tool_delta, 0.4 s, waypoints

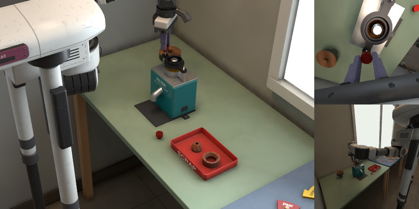R 45 971 1628, 0 100 0, -35 0 -94, 25. Base. Camera 1212, 1 61 79, 100 -2 0

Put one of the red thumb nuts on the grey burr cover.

R500500514500500500475 B500500500
